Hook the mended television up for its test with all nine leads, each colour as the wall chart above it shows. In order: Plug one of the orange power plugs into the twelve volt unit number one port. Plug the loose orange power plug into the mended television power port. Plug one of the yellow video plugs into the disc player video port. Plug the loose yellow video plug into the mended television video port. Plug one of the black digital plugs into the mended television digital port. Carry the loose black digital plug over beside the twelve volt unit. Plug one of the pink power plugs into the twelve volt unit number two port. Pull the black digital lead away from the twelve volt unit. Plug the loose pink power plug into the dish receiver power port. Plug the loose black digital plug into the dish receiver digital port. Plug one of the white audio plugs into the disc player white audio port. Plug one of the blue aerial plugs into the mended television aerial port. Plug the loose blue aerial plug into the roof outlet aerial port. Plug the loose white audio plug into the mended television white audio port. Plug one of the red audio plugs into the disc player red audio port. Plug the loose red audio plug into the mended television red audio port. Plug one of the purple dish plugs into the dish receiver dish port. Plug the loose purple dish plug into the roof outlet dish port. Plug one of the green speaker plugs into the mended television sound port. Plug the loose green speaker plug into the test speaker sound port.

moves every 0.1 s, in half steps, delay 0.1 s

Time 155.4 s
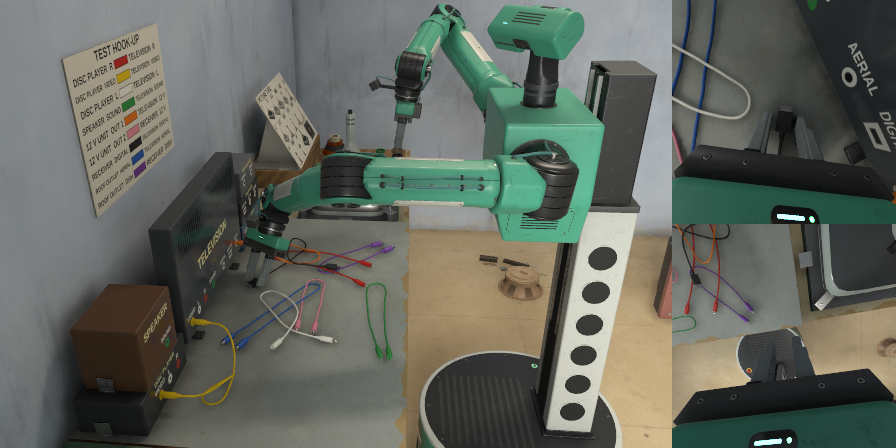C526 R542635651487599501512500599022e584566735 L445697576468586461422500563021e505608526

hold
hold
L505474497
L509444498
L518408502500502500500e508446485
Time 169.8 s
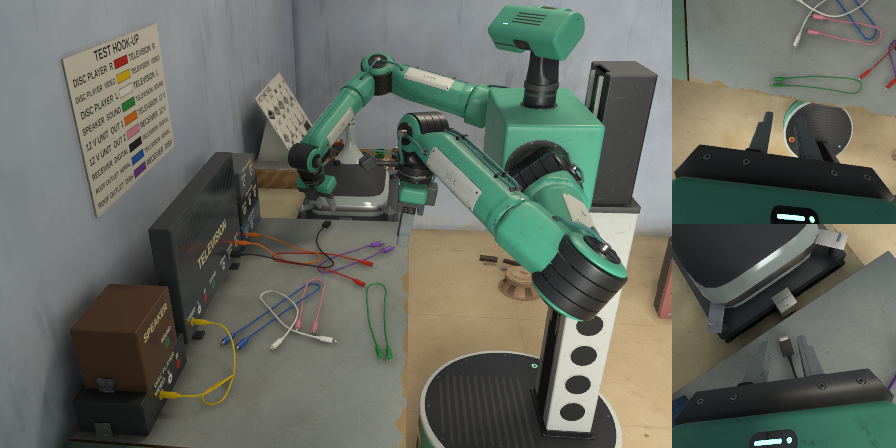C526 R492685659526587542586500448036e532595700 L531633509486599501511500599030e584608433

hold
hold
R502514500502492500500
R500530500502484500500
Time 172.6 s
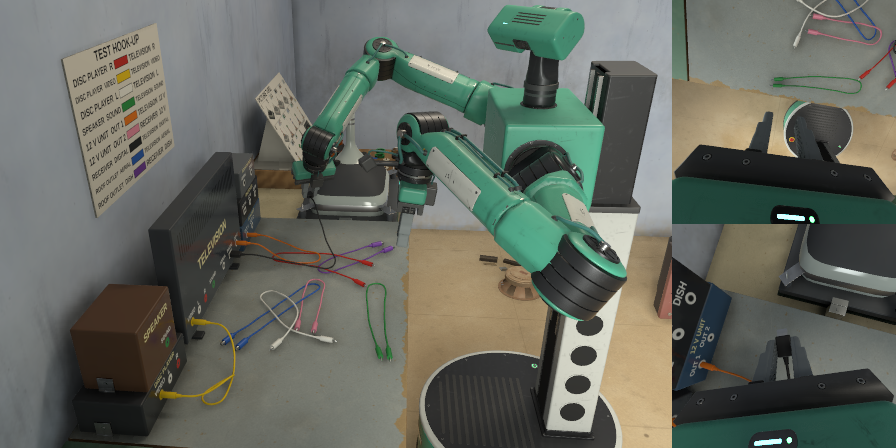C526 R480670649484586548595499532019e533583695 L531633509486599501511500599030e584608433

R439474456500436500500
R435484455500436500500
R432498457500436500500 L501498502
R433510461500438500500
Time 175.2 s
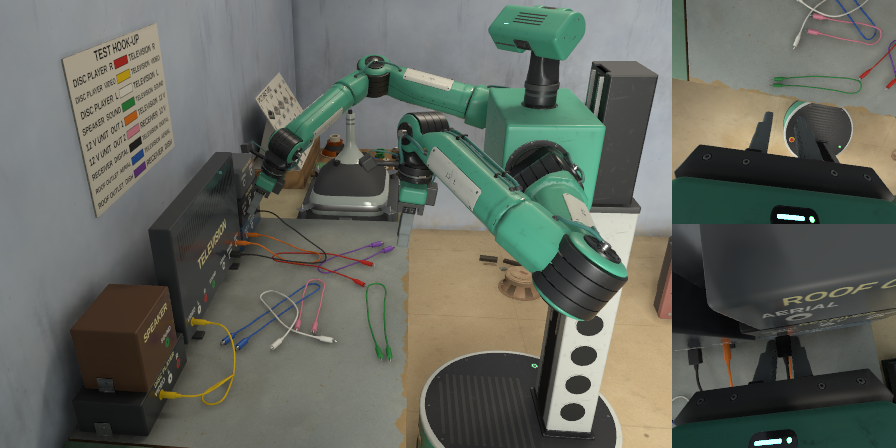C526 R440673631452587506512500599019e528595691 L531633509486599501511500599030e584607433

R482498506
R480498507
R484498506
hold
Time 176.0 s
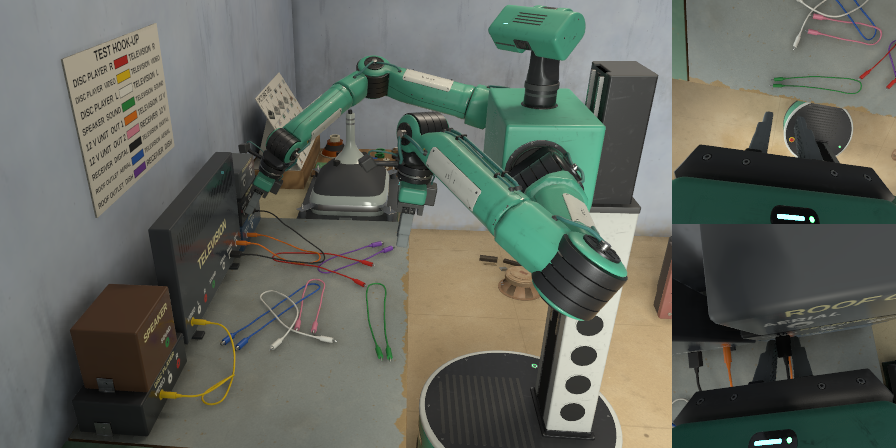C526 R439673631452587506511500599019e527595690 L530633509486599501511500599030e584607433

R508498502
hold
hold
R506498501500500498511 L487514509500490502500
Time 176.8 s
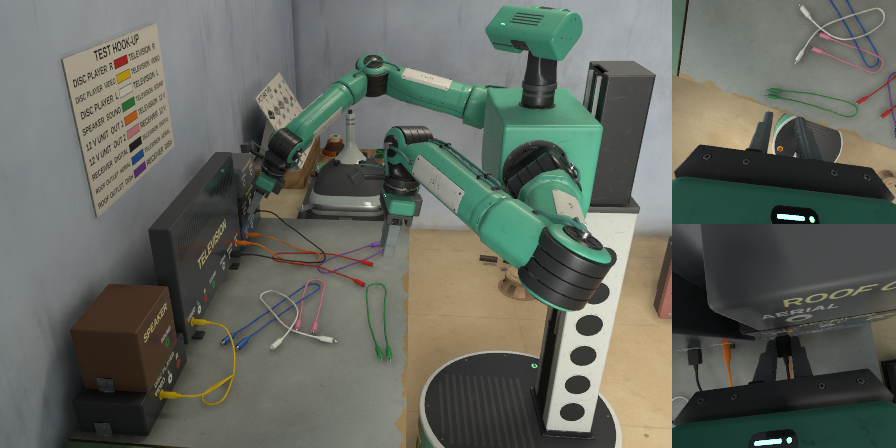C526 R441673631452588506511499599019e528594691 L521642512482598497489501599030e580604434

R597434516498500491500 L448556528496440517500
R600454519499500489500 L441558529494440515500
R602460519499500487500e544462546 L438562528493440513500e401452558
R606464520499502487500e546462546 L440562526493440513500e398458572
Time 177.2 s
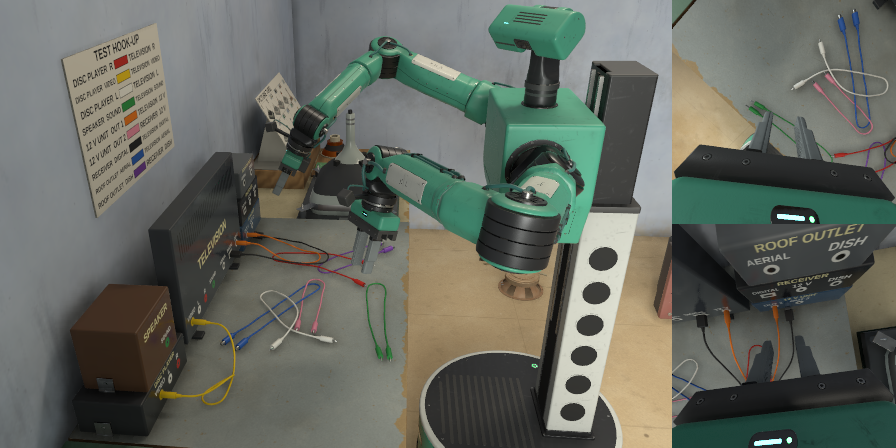C526 R461659634456590505511500599030e536584702 L509655518476596483446501584030e564595442

R610464523499502487500e548468547 L444560527490438514500
R610464523497500487500e550476547 L446560528489438512500
R610468523497500487500e550482547 L446562526487440509500e399516584
R610470523499500487500e551484545 L449562524487440509500e408540580
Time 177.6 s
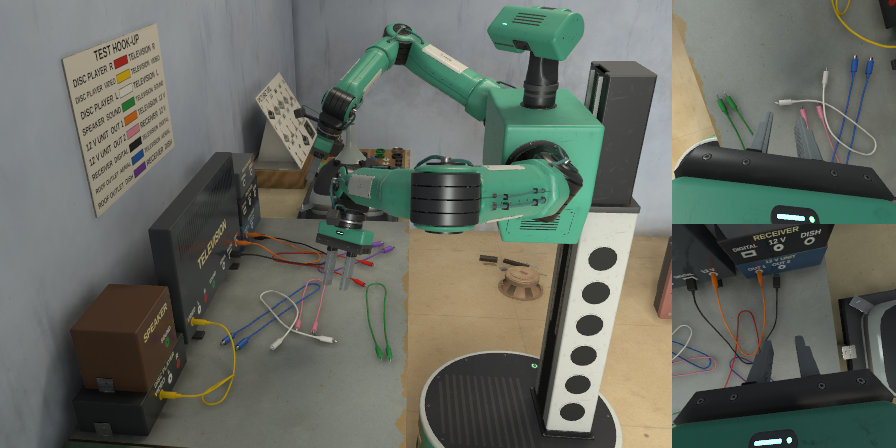C526 R484651638464593504511501599030e548576713 L496669523480591465414501550030e541588459

R610470521499500485500e551486544 L453562523488442507500
R612470522498502485500e553488542 L465552518491454504500
R612470523497502487500e557490543 L479536511493468502500
R612470523499500487500e558494541 L490518506495484503500
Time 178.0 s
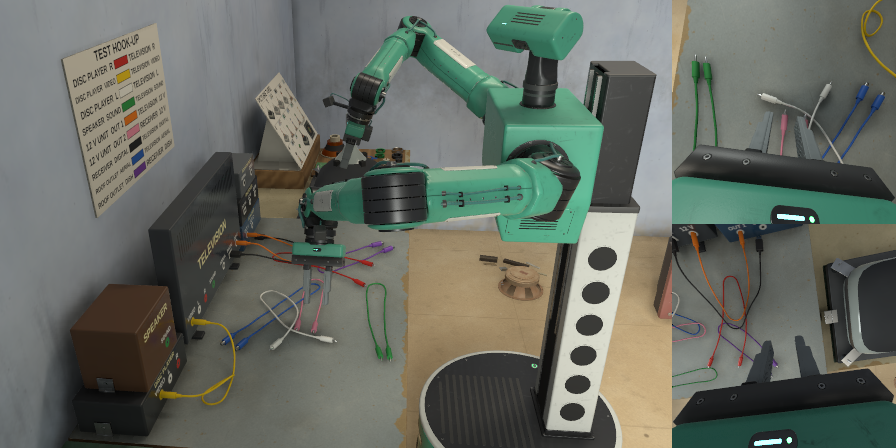C526 R508645643473596502512501599030e560573723 L486682527494587451401501513030e524595475

R612470522499500485500e558498541
R612472522499500485500e559500537
R606474522499500487500e559502535
R586478517499500489500
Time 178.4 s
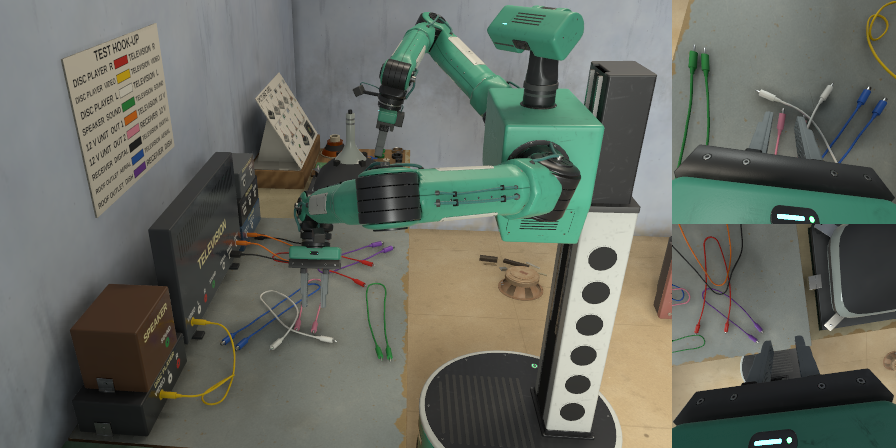C526 R532638649481598502512501599030e573571732 L486683528495586450400500509030e522597478

R563484513500500492500
R533492506
hold
R502498499
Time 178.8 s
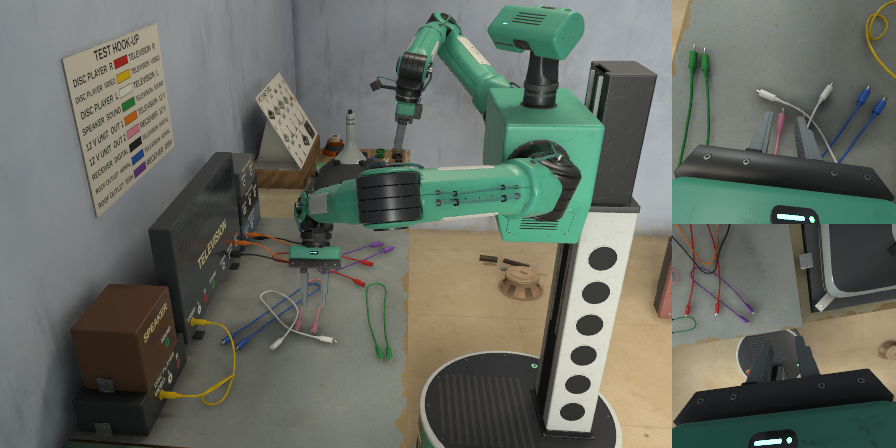C526 R542636651485599501512501599030e582572737 L486683528495586450400500509030e522597478

hold
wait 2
R502498499 L502498499
L501498496
hold
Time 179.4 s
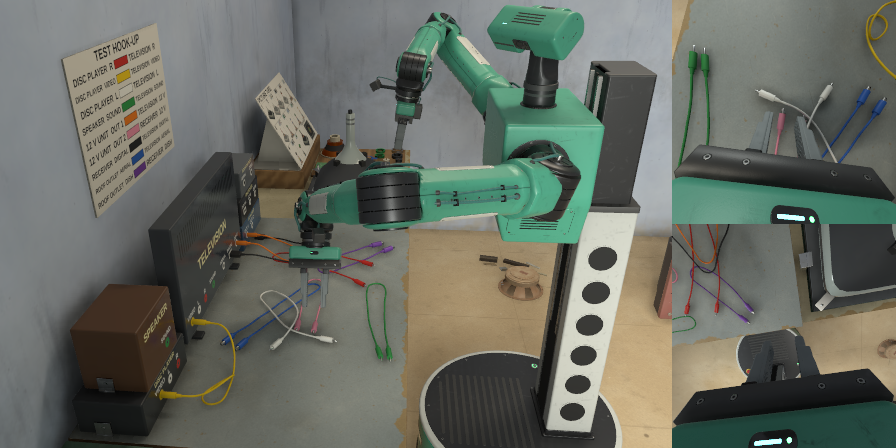C526 R542635651486599501512500599030e582572737 L485683528495586450400500509030e522597478

R502498499
hold
hold
L502524500
L502550500500502498500
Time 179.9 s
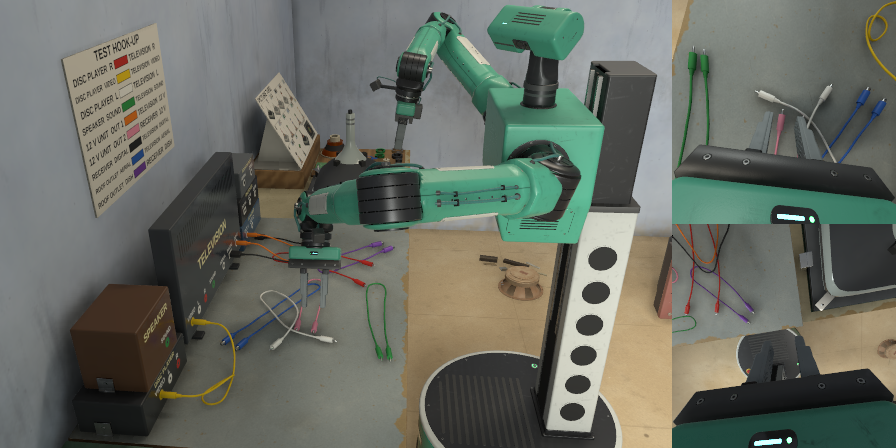C526 R542635651486599501512500599030e581572737 L485684528495586450400499509030e522597478

L502558500
L502550500500502500500
L502536500
L502520500e495524503
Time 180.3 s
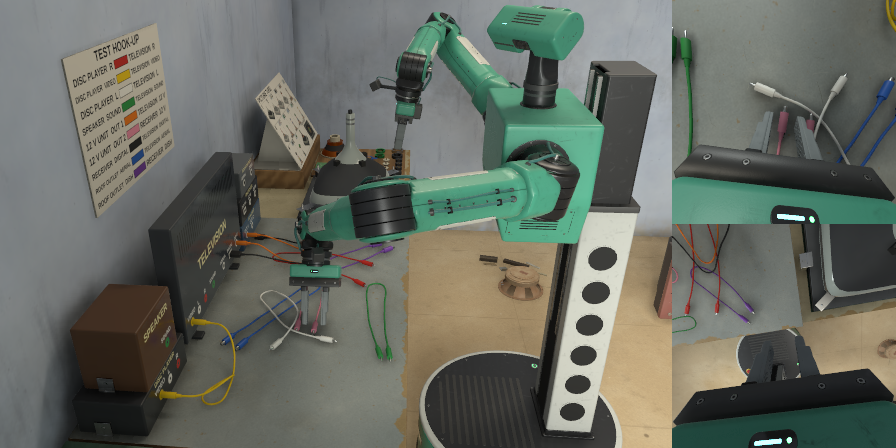C526 R542635651486599501512500599030e581572737 L485696528495586450401501511030e520603480

L502508500
hold
hold
L502504499500500498470
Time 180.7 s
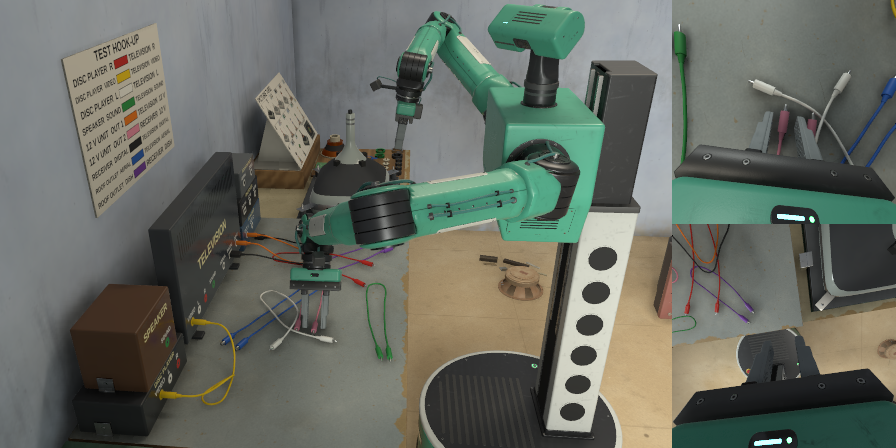C526 R543635651486599501512500599030e581572737 L485697528495586450401500510030e519606480

hold
hold
hold
hold
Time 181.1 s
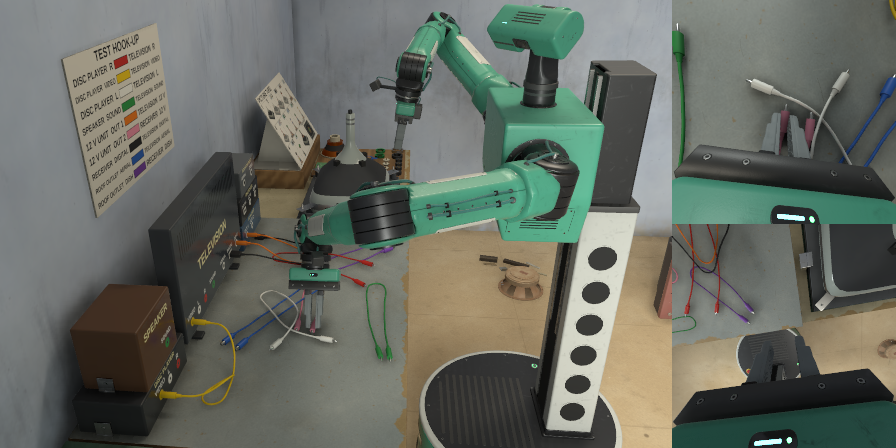C526 R542635651486599501512500599030e581572737 L485697528495586450401500510010e519606480

hold
hold
L506476501500504498500
L505446512500510498500
L504426540502526500500
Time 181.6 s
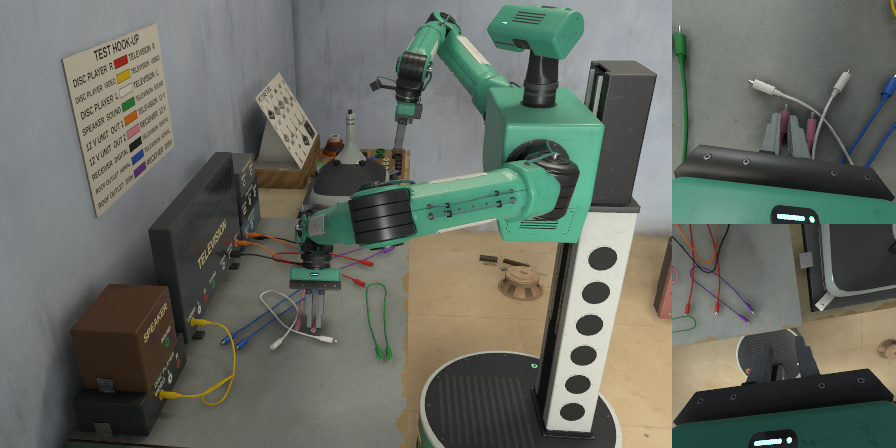C526 R542635651486599501512500599030e581572737 L485696528495586450401501512010e519605479

L507422572500544500500e490454531
L507436598500556500500e480454555
R501498502498500500500 L509454615500562500500e474468566
R500498500 L510458618500564500500e475472568
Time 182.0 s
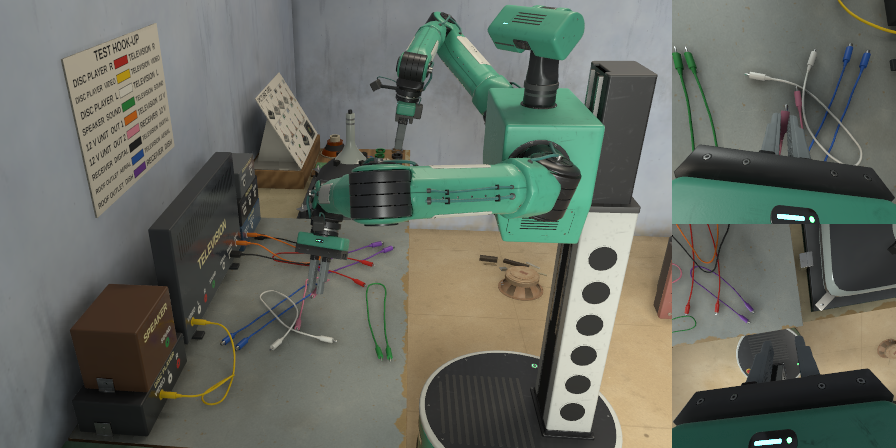C526 R543635651486599501512500599030e581572737 L486682539483587453407500535010e518596485

L511450616500564500500e482466566
L510440610502564500500e491464551
L509434605502564500500e496464542
L509446607502562500500e494472548
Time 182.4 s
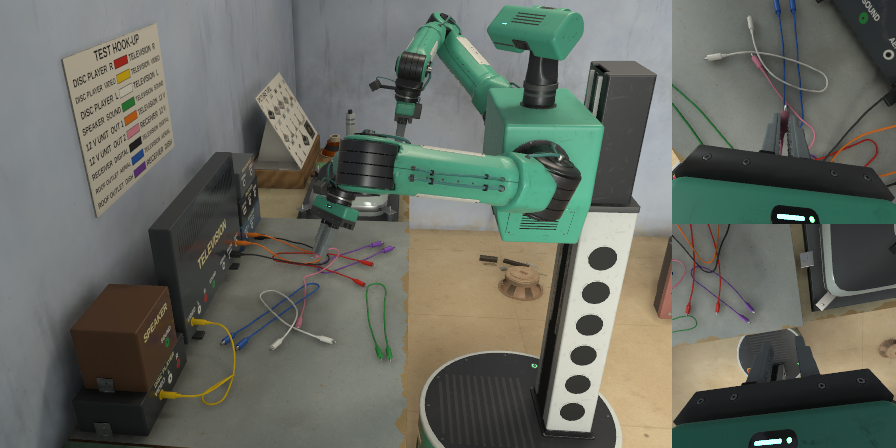C526 R542635651486599501512501599030e582573737 L488670568461587469439501579010e514588499

L509466615502562500500e489488553
L507488621500564500500e485500560
L507500623500562500500e484508566
L511506624502550499500e485514579
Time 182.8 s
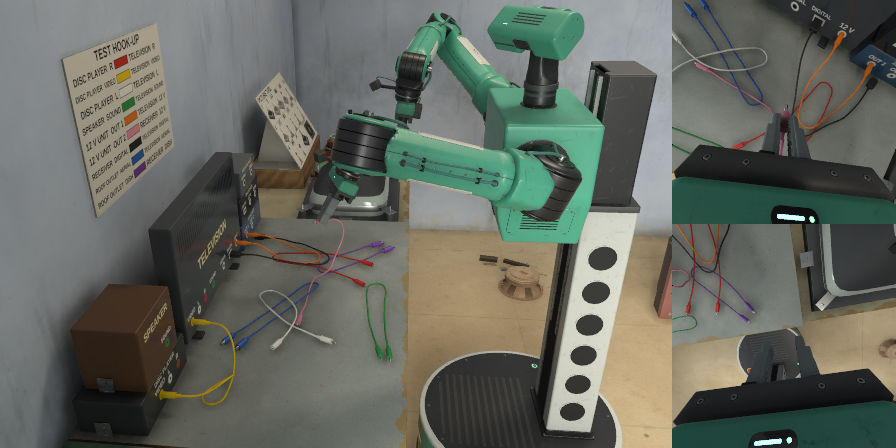C526 R542635651486599501512501599030e582572737 L489662594451587491483501599010e512584511

L510508626502534499500e486516591
L510504626502516500500e490518609
L510502626e497518619
L508498626502500500500e506520619
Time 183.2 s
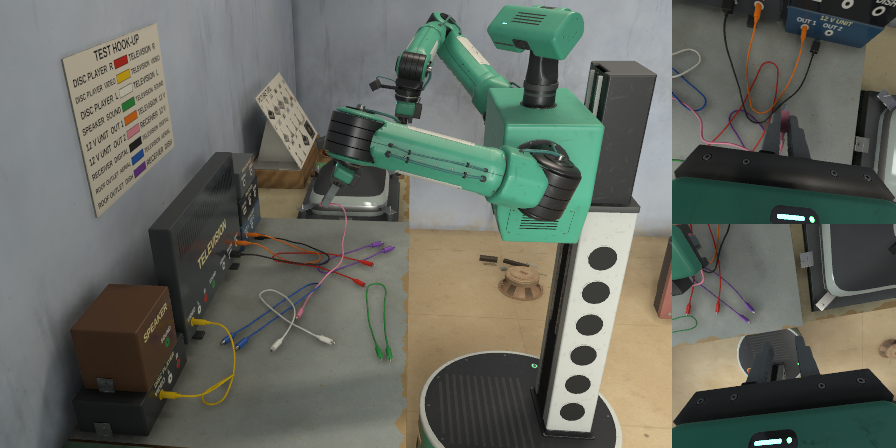C526 R542635651486599501512501599030e582572737 L490663622451587505511501599010e509587532

L509496624e514518617
L507494621e523520617
R503498497 L498494615e526526605
L463510575e516534570
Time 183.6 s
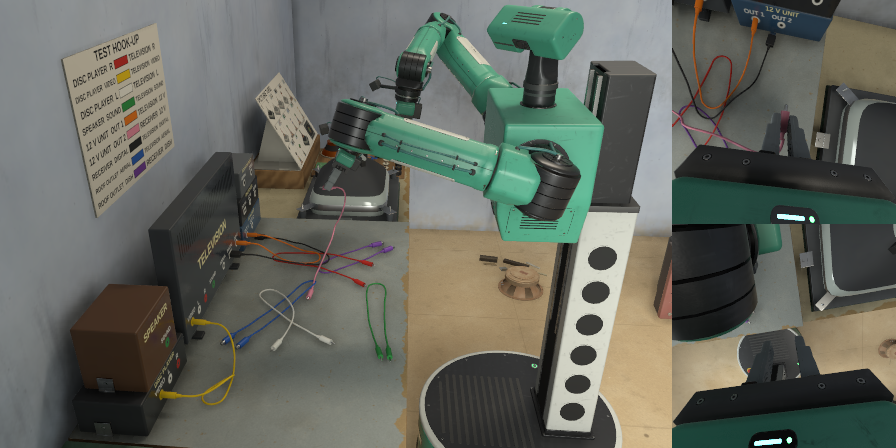C526 R542635651486599501512501599030e581572737 L492663647451587505511501599010e512590558

L425526529e502538527
L407542477e485540484
L407554442e476542455
L412566429e475546451
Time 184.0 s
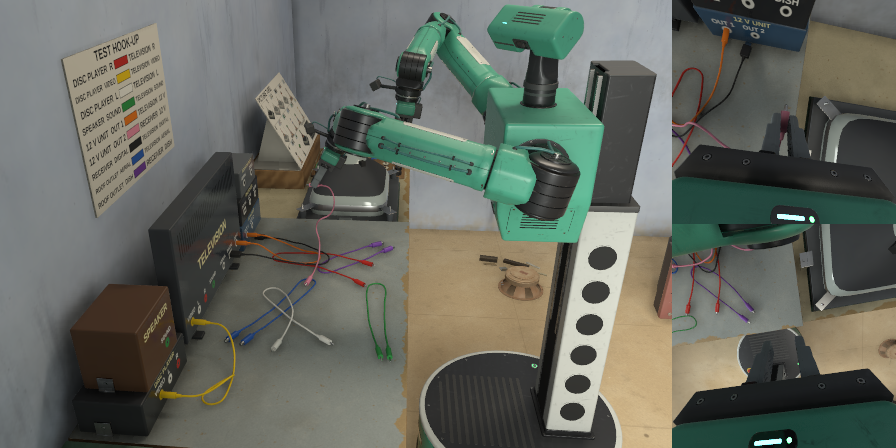C526 R542635651486599501512501599030e581572737 L479668659451587505511500599010e513598566

L417570436e480548462
L413570452e488550481
L412562466
L429546480
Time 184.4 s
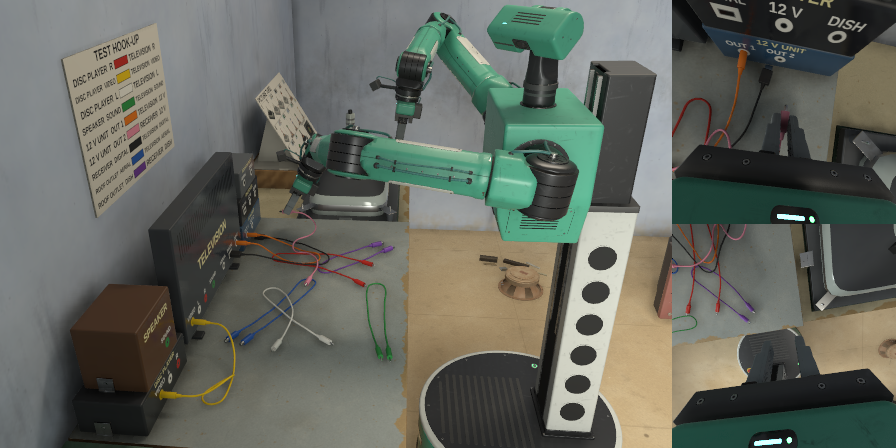C526 R542635651486599501512501599030e582572737 L462681647451587505511500599010e509607557

L451530490
L476512496
L494502499
hold
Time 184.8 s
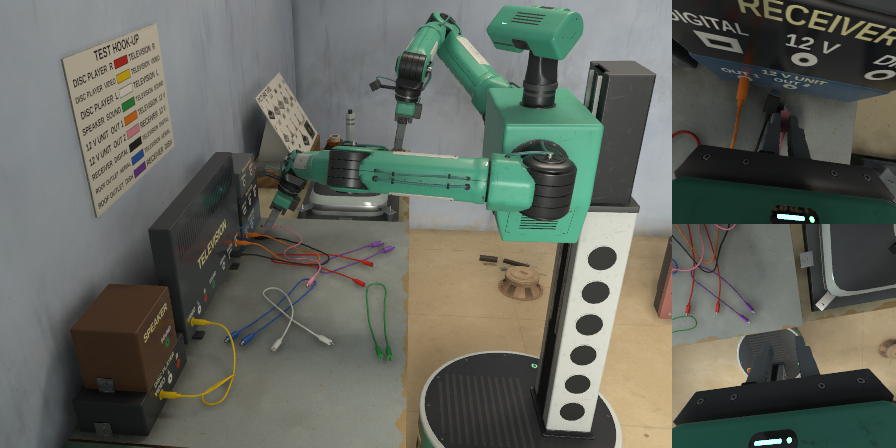C526 R542635651486599501512501599030e582572737 L447691643451587505511500599010e509615558

hold
hold
L490496500
L477494501
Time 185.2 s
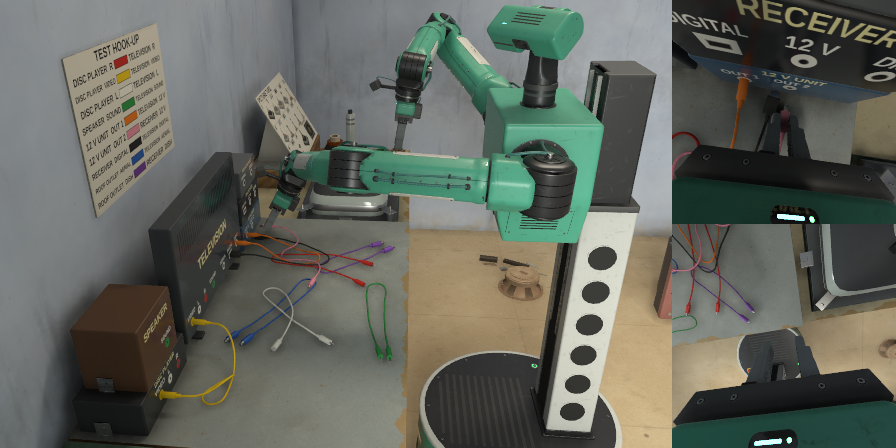C526 R542635651486599501512501599030e582572737 L447691644451587505511500599010e509615559

L479496501
L485496501
L488496499
L490496500
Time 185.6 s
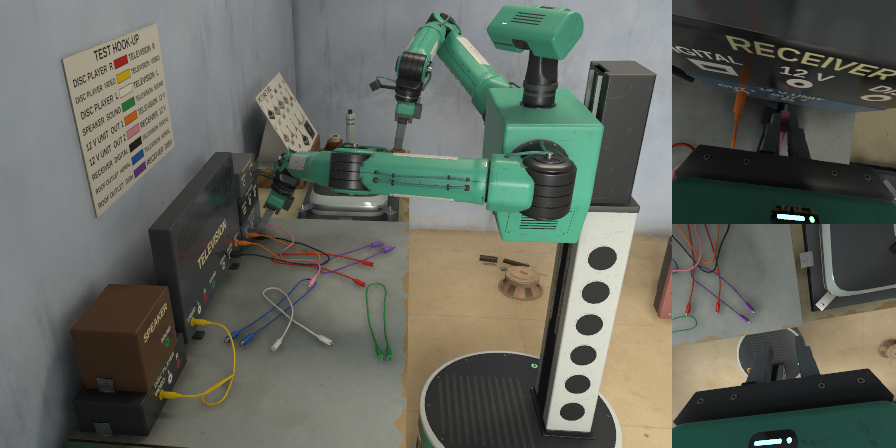C526 R542635651486599501512501599030e582572737 L443691644451587505511500599010e509617561

L492498500
L490498500
L492498498500502502500
hold
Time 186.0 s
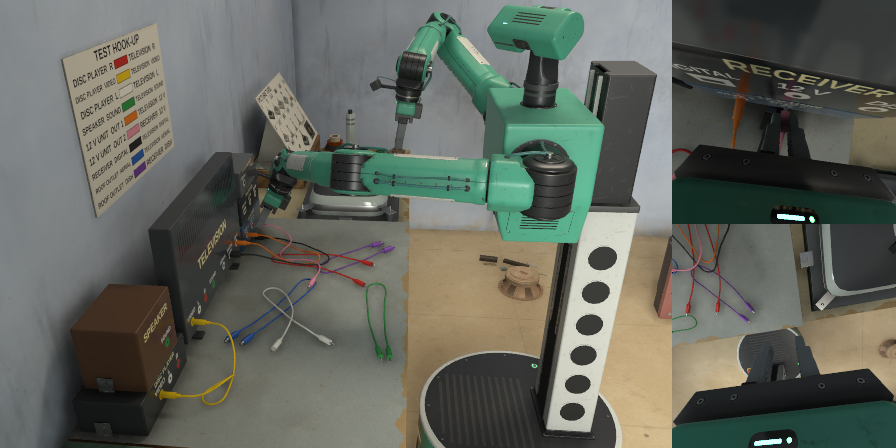C526 R543635651486599501512501599030e582572737 L441690644452587505511500599010e510618562

hold
L488498499
L484498500
L480498499
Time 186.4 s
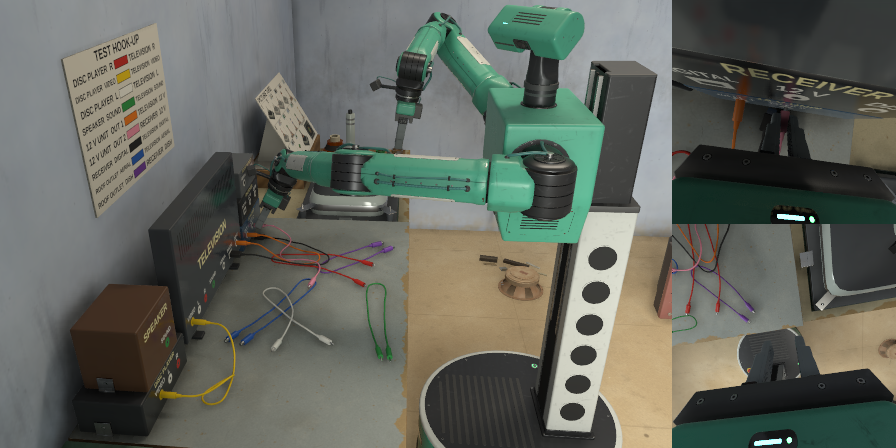C526 R543635651486599501512501599030e582572737 L441690644452587505511501599010e510618563

L475498500
hold
hold
L490498500
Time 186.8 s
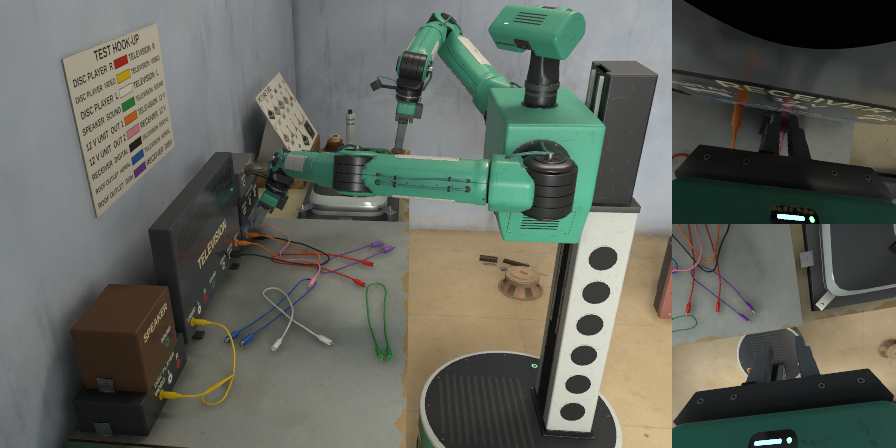C526 R543635651486599501512501599030e582572737 L439691645453588505511501599011e510619564

L494498499
L500498498e499494498
L505498497e499494498
Le500498502
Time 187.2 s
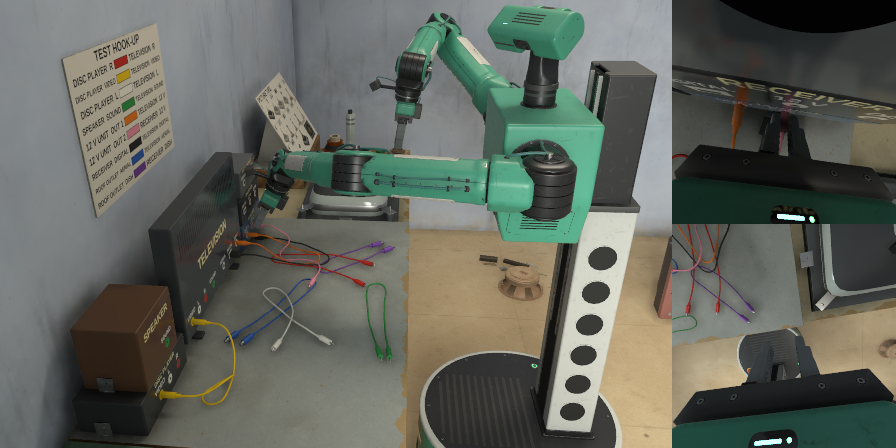C526 R542635651486599501512501599030e582573737 L439691645452587505511501599011e510618563

hold
hold
hold
L505496497500500500511
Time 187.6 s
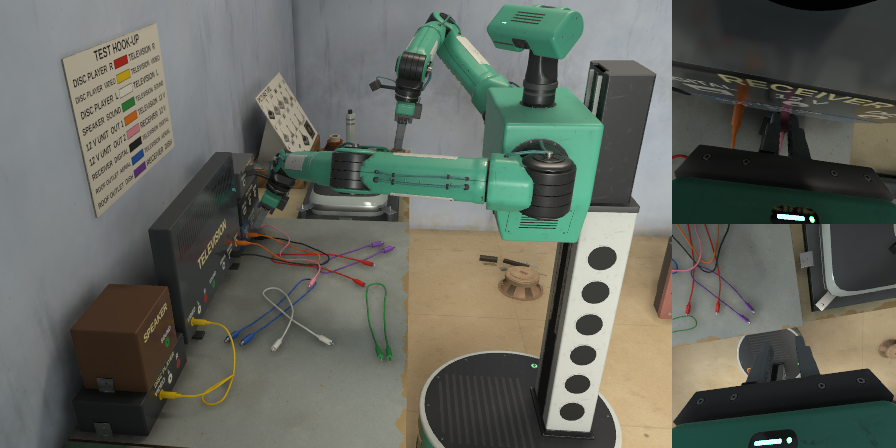C526 R542635651486599501512501599030e581572737 L439691645451587505511500599011e510618563

hold
hold
hold
L505494497
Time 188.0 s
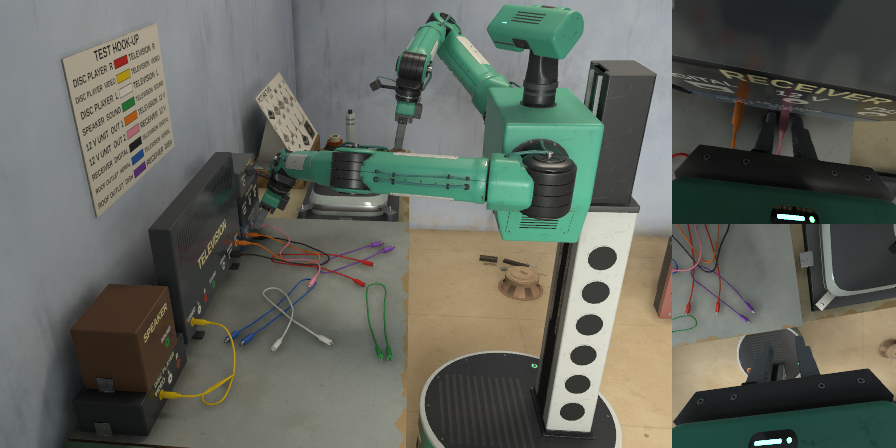C526 R543635651486599501512501599030e581572737 L440690644451587505511501599022e510617563

L518476494
L536454488501502496500
L562448476498518485500
L584456459494536476497e482464421
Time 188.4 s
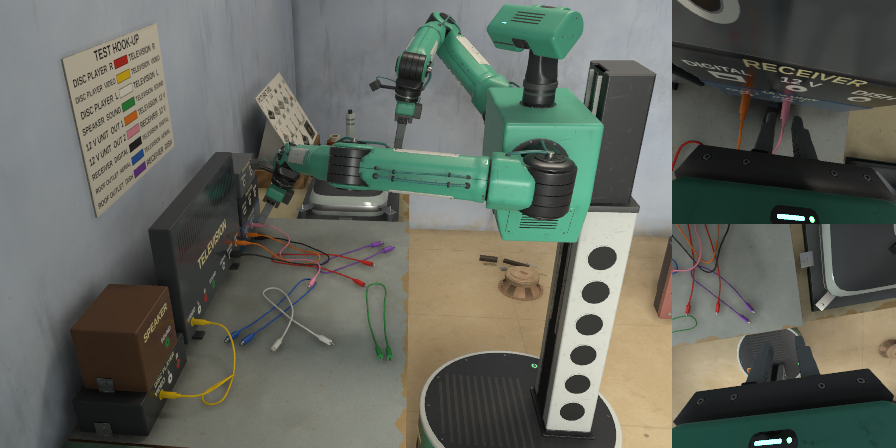C526 R542635651486599500512501599030e581572737 L445684643453588506514500599022e509613559

L595476447493544471500e485476412
L594500443489544469500e490494425
L575518455490538475500e494508451
L551526469492528482500
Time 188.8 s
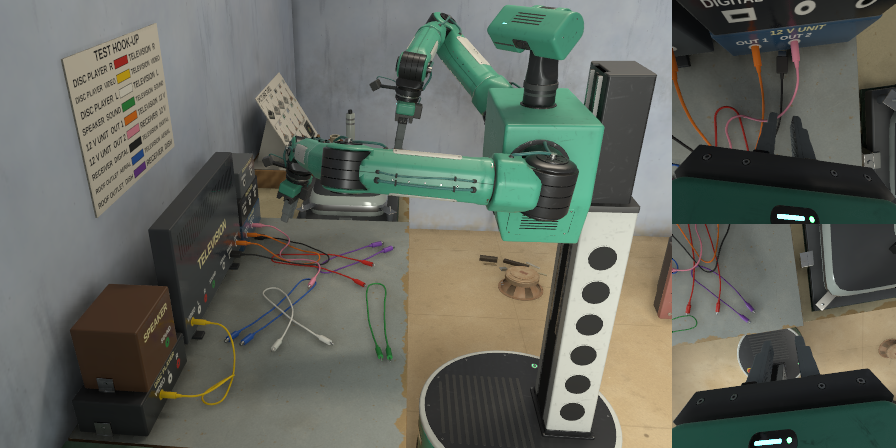C526 R542635651486599501512501599030e582572737 L465681632475596512544500590019e505607541

L529518484495514488500
hold
hold
hold
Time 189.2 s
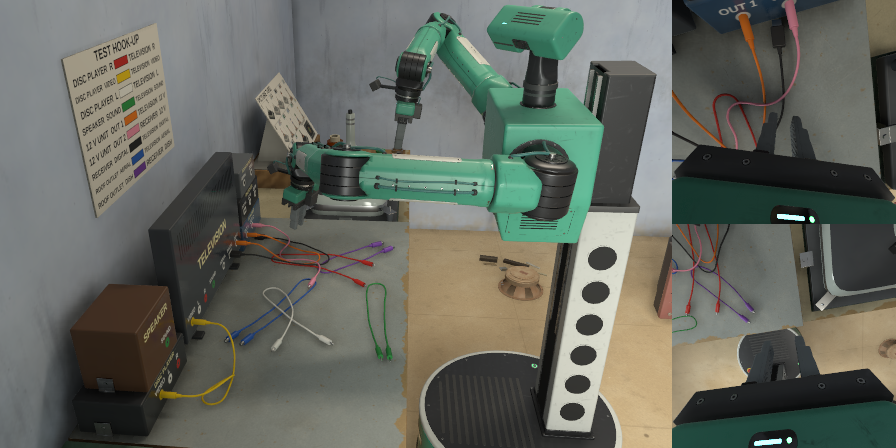C526 R542635651486599501512501599030e582572737 L470684630482598511552500585019e505609537

L501524496500508500500
L499548496500516500500
L499556498500514500500
L500548498500508502500
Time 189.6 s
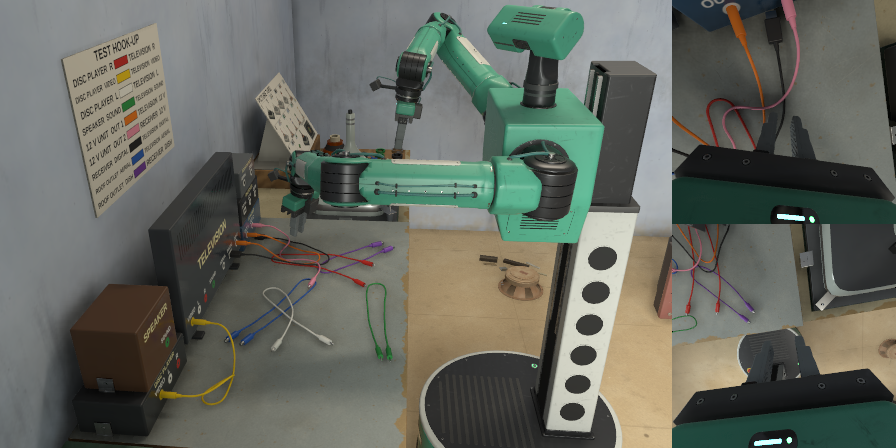C526 R542635651486599501512501599030e582572737 L469691630484598512558500581019e505613537

L502534499e501516506
Re499498498 L502518499502502500500
L502506499
L501502496500500500500
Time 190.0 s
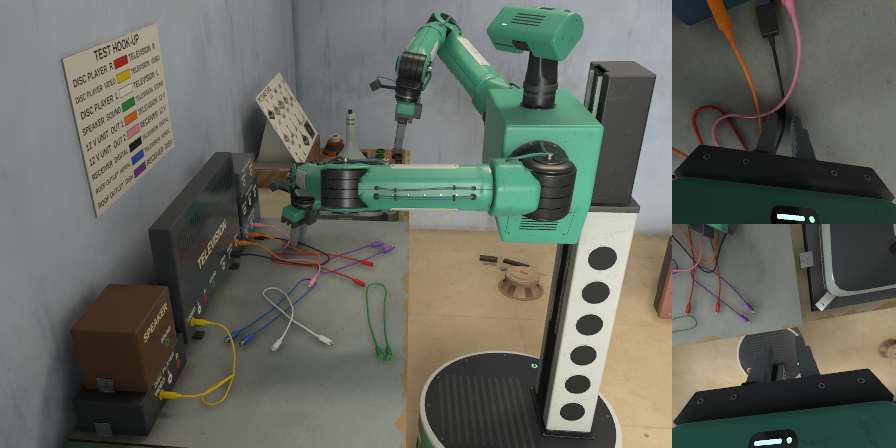C526 R542635651486599501512501599030e582572737 L469698630483598513561500580019e505617538

hold
L501502496500500500482
hold
hold
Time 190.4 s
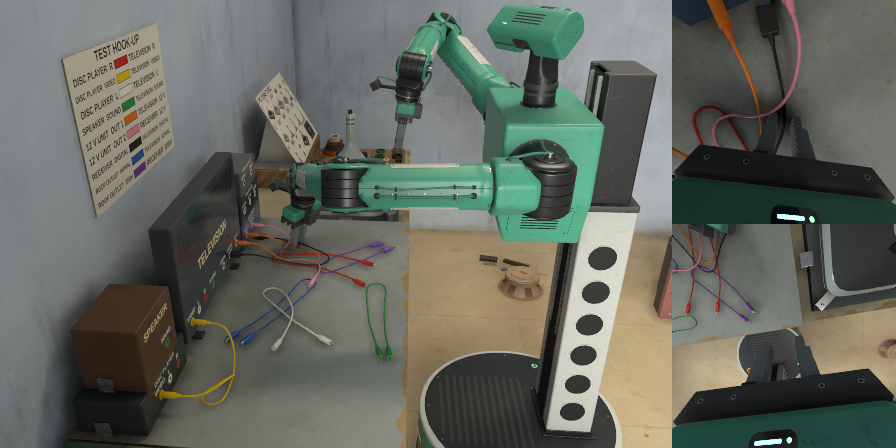C526 R542635651486599501512501599030e582572737 L469698630483598513560500580008e505617538

hold
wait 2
L513494497500502500500
L526486494500506500500
L544486490500510500500
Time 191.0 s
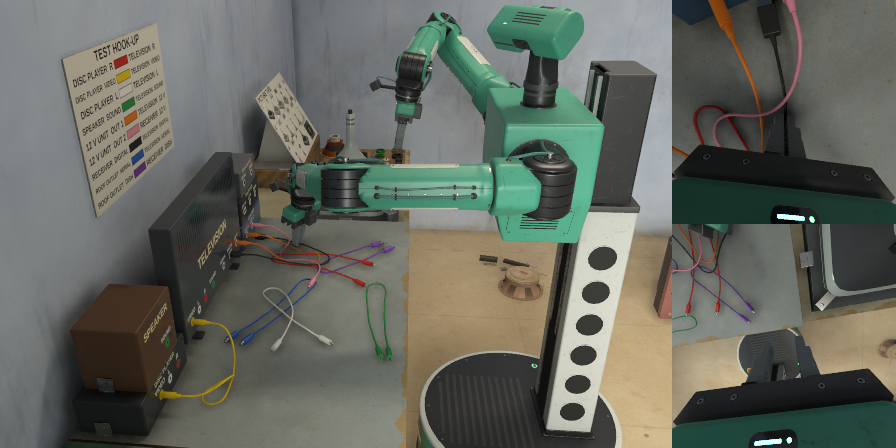C526 R542635651486599501512501599030e582572737 L470698629483598513561500579003e505616537

L559490488500514500500
L565494485500516500500
L565494485500516498500
L565496485500514498500e500492484
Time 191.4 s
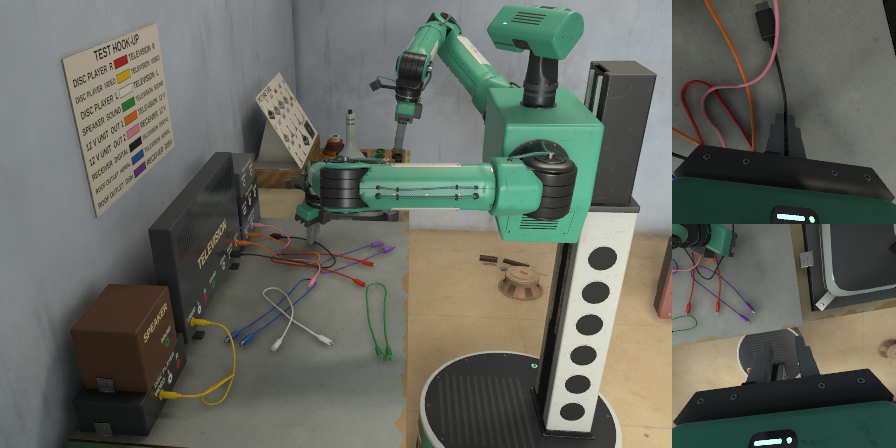C526 R542635651486599501512501599030e582572737 L482696627484598514569500573003e505614532

L565496485500512500500e500490484
L566494483500512500500e501490488
L564494481500510500500
L564496481500510500500
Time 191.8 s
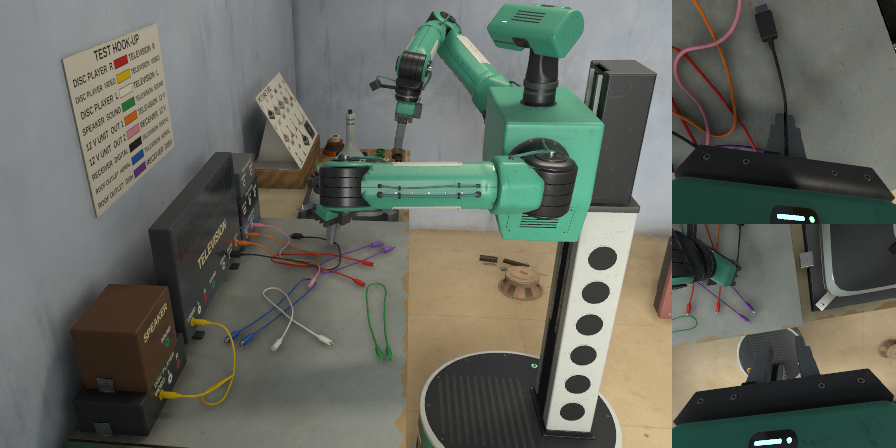C526 R542635651486599501512501599030e582572737 L496695624486598516575500566003e505611528

L563496480500512498500
L563500477499516498500
L563502477498518500500e500496490
L556502481500516500500e500496492
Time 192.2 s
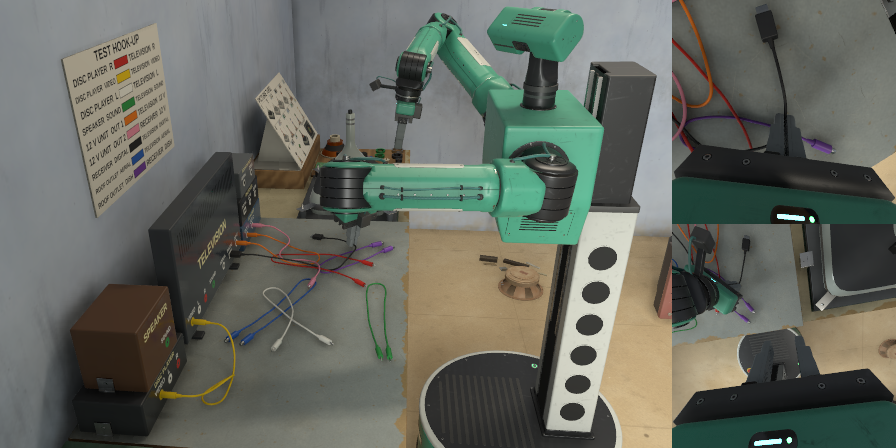C526 R542635651486599501512501599030e582573737 L510695620488598517581500558003e505611524

L546502482500512500515e500496492
L528502488
L509500496500502500500
hold
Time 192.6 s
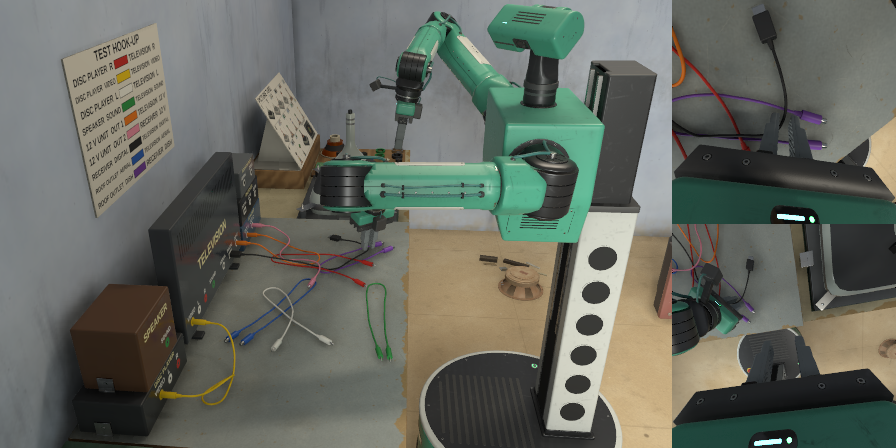C526 R543635651486599501512501599030e582572737 L519696617489598518586500550018e505610523

L500496498
L502480499
L502464499
L500448498
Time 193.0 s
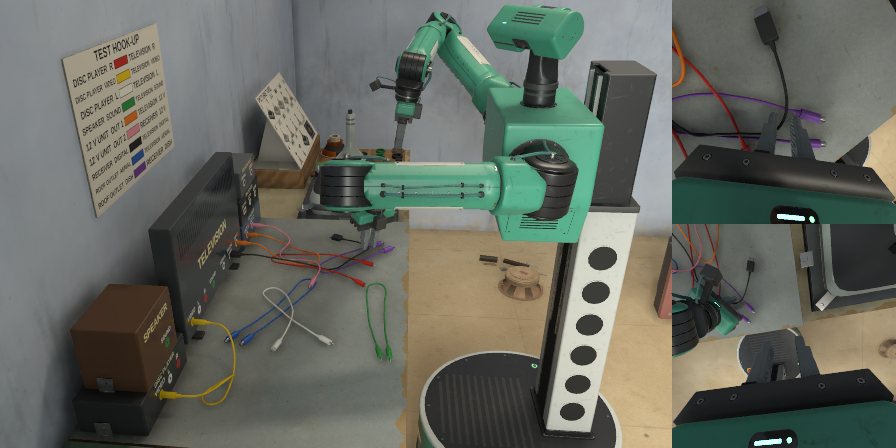C526 R542635651486599501512501599030e582572737 L519694617489598518587500550018e505609523

L500440498
L502448499
L502464499
L500482498
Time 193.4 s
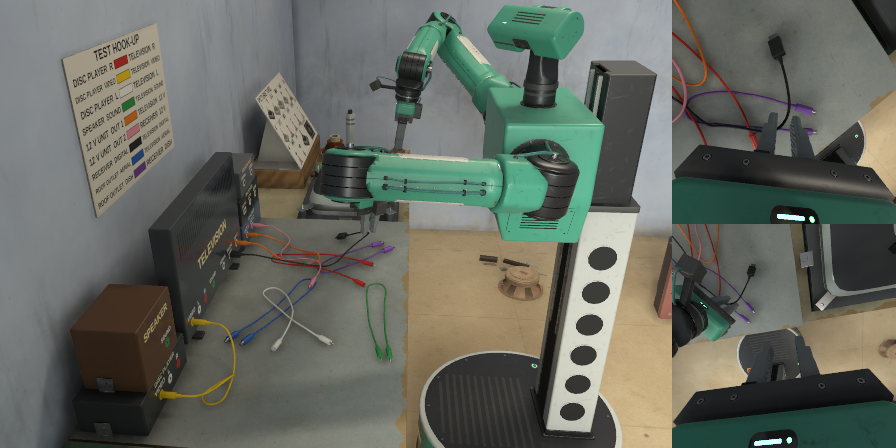C526 R542635651486599501512501599030e582572737 L519683617489598518587500550018e506603521

L500494498
hold
hold
hold
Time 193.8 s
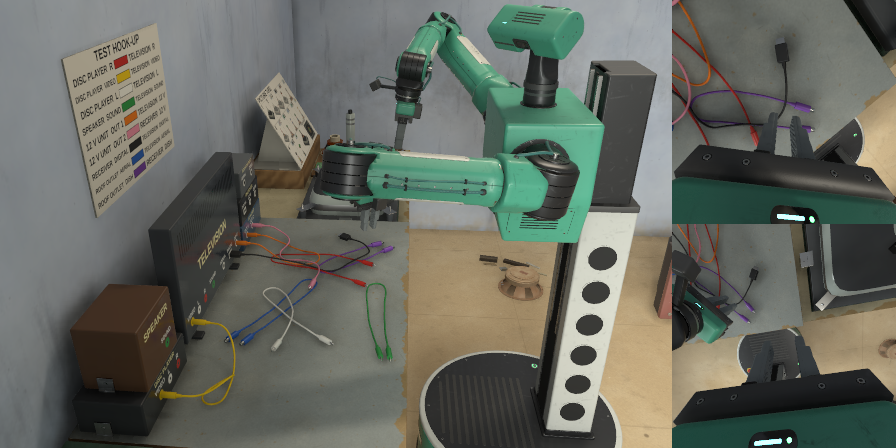C526 R542635651486599501512501599030e582572737 L519681617489598518587500550018e506601521

hold
hold
hold
L488498483502488500500e503492480
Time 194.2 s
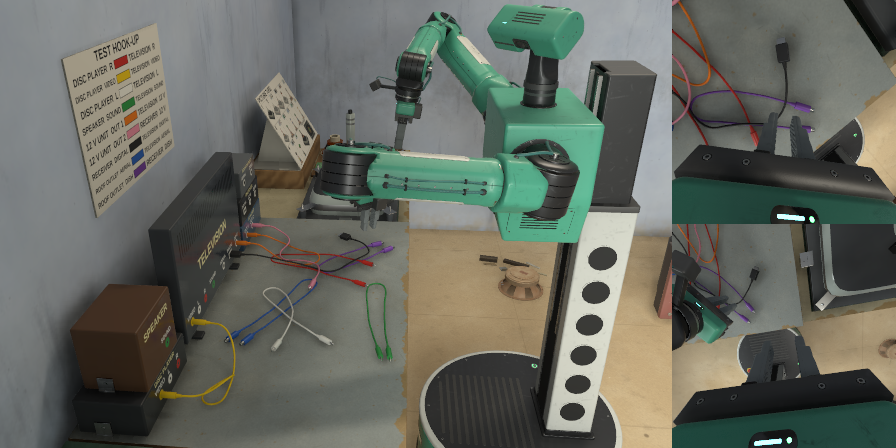C526 R542635651486599501512501599030e582572737 L519681617489598518587500550018e506601521

L473498467504474501500
L466496461505458503500
L468496461505446505503
L468496461504440507500
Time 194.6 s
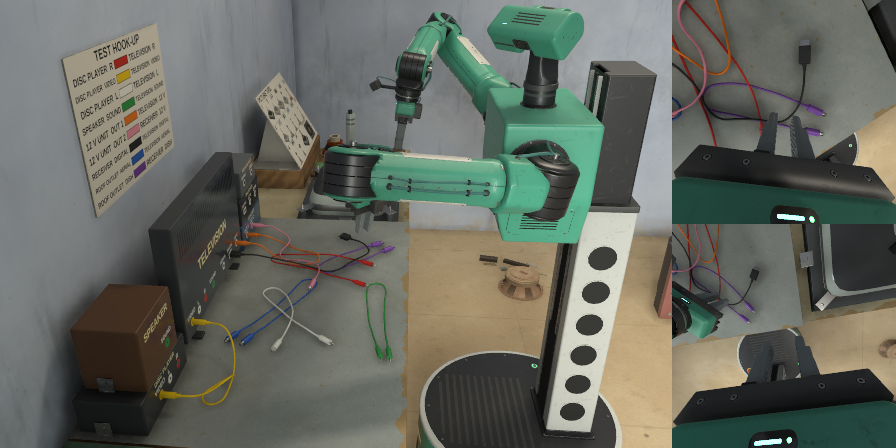C526 R542635651486599501512501599030e582572737 L514680612485597518576500566018e507600515

L468496463504440507500
L468496463504440507500e503496486
L468498461502438507500e502494490
L468498461502438509500e501498496
